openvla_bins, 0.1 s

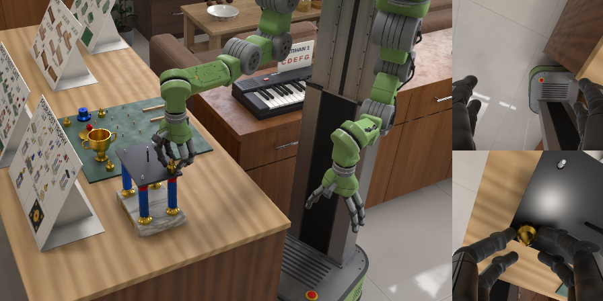R -146 36 1644, -5 82 57, -82 -35 44, 28, tips 18 -22 146, 18 22 146, -18 21 146, -18 -21 146. L 303 175 1589, -4 81 58, -78 -39 49, 126, tips 18 74 147, 18 -74 147, -18 -74 147, -18 74 147. Base. Camera 1956, 4 -82 -58

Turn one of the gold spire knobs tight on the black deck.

128 128 128 128 125 126 44 128 131 128 128 125 128 128 125 128 128 131 128 128 128 128 128 128 128 255 128 128 128 128 128 128 128 128 128 128 128 128 128 128 128
